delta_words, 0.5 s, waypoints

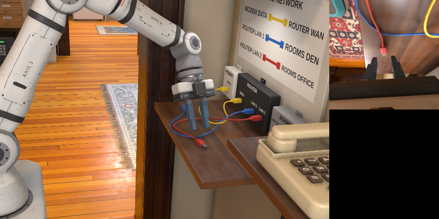R 119 453 1008, 21 88 -43, 90 -1 43, 30. Camera 1370, 2 38 93, 100 -5 0

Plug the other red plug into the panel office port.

R right 1 down 42 near 4 tipaway 1 ccw 1 tipleft 1
